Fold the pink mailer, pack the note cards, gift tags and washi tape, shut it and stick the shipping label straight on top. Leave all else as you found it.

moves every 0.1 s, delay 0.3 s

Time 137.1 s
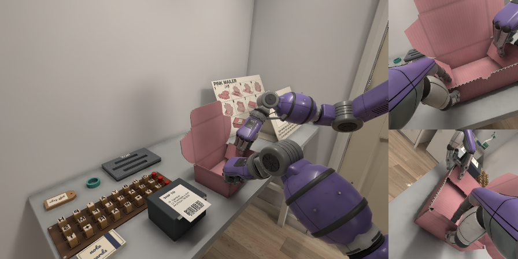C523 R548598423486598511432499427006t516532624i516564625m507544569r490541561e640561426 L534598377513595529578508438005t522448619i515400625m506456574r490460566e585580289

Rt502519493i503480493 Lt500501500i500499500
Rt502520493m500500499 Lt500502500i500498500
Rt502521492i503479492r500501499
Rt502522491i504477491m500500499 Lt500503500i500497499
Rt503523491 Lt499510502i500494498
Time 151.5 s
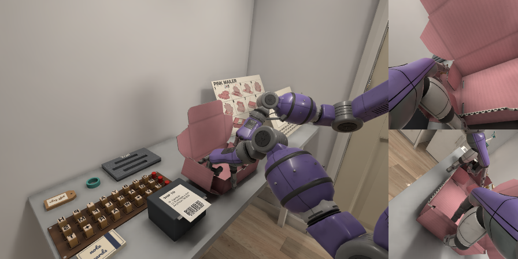C523 R548598424487598511431499427016t515525625i515569626m506544574r490541566e640561426 L518598385484598512587519455078t516510624i523377616m506456574r490460566e571579300

Ri501497499 Lt504483497i498512505
Lt504486497i499515505
Rt500501500 Lt501500499i501501500
Lt498514501i501494498
Lt497516502i501490497
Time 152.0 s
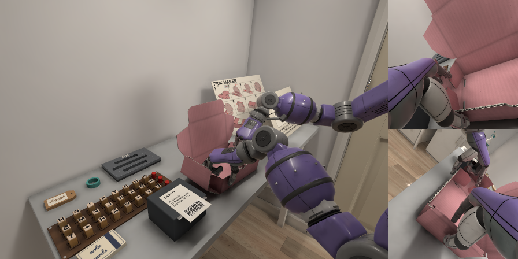C523 R548598424487598511431499427016t515525625i515567625m506544574r490541566e640561426 L518598385484598512587520455045t520487622i520398625m506456574r490460566e571579300

Ri500499500 Lt498509502i501494498
Rt500502499 Lt499500501
hold
L500498500t497500500i494506502
R500500500500502500500t500502500 L499492502500502499500i494512503
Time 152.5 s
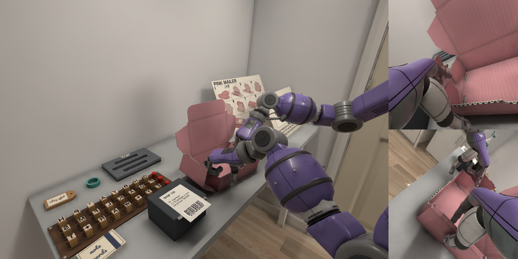C523 R548598424487598511431499427016t515525625i515568625m506544574r490541566e640561426 L518598385484598512587519455063t518501624i521391623m506456574r490460566e571579300

R500500500500505500500 L497486504499504497500t498501500
R500500500500506500500 L495484505496504494500t500489501i499511503m500500499r500499499
R500500500500506500500i500499500 L495485505494504492500t500501500i499502500m499500500r500499500
R499500501500506500500t500503499 L495487504493505492500t500497500i500504500m499500500
R499500501500506500500 L493488504492506492500t500487500i500516501m500500498r500500498
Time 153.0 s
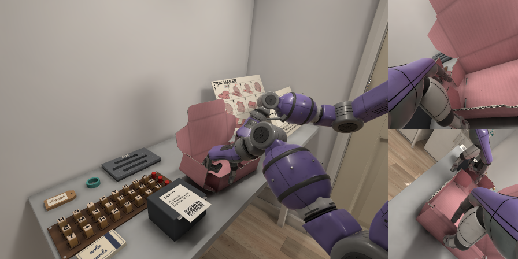C523 R548598424487598512428499431016t515525624i515568625m506544574r490541566e641562426 L517594386488599511586516452056t515500624i516402626m506456574r490460566e567578304

R500500500500506500500 L490492506494509496500t501469497i501529499m501500497r500500497
R500500500500505500500t501502500 L489498507496512500500t502460493i502537494m501500497
R500500500500503500500i499498500 L488501507498513502500t500517499i500484496m500500502r500500502
L487501508499514502500m500500502
Rt501502500 L487502509499514503500i499468500
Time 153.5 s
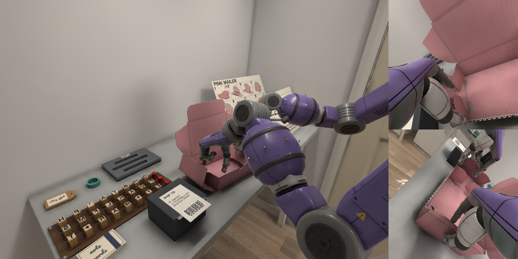C523 R548598424489599513421499439015t514526624i515568625m506544574r490541566e642563425 L513588388499600499580500440020t516477624i516429628m506456572r490459564e556573311

Ri500498500 L488503509499513503500m500500501
L492502505500508502500
hold
hold
hold
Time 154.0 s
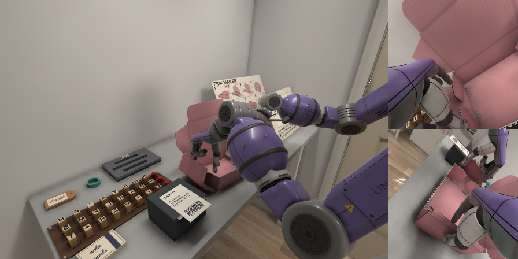C523 R548598424489599513420499441015t515526624i515568626m506544574r490541566e642563425 L507589393494600497562501422054t515500624i515406625m506456574r490459566e550570311

Rt502502500 L498502501500500499500
L497504501500501498500
L498504501
L499505500500500499500
Ri501498499 L500506500
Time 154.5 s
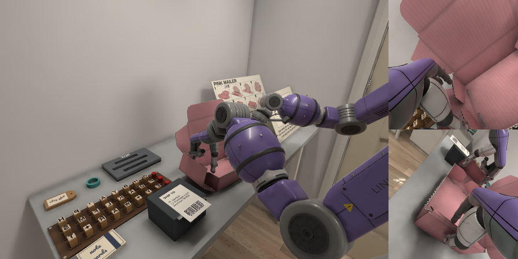C523 R548598424489599513420499441015t515526625i515568626m506544574r490541566e642563425 L506590393495600497561501421055t515501624i515406625m506456574r490459566e550570311

L500505501
Rt501502499 L501504501
L501504500r500501500
Lt500499501
hold
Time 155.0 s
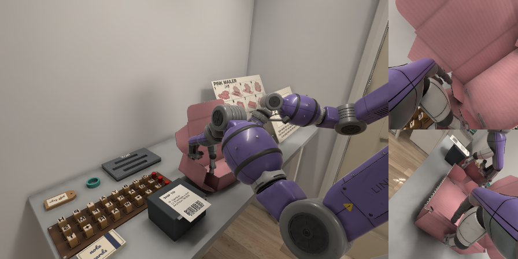C523 R548598424489598513420499441015t515526624i515568625m506544574r490541566e642563425 L506591393495600498561501421056t515502624i515406625m506456574r490459566e550570311

hold
Lt502498501
Rt500502500 Lt502497500i500503500
L501505500t501496500i500505500
Ri499498500 L501506501t501497500
L502506500t501496500i500506500
